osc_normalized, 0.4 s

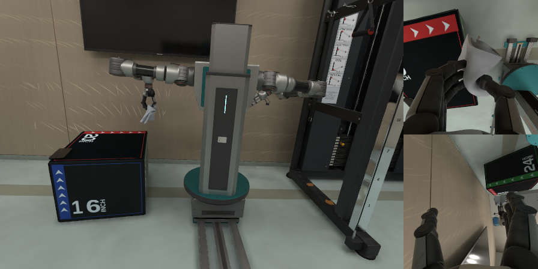R 504 -247 714, 19 80 -57, -97 23 0, 126, tips 0 -76 145, 23 74 147, 0 74 147, -23 74 147. L 331 547 643, 1 0 -100, 0 -100 0, 17, tips 0 16 145, 23 -15 147, 0 -18 147, -23 -15 146. Base. Camera -1250 77 944, 96 3 -29, 5 -100 6

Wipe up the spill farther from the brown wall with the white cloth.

[0.000, 0.000, 0.000, 0.000, 0.000, 0.000, -1.00, 0.000, 0.000, 0.000, 0.000, 0.000, 0.000, 0.000, 0.000, 0.000, 0.000, 0.000, 0.000, 0.000, 0.000, 0.000, 0.000, 0.000, 0.000, 0.98, 0.000, 0.001, 0.004, 0.000, 0.000, 0.000, 0.000, 0.000, 0.000, 0.000, 0.000, 0.000, 0.001, 0.000, -0.280]
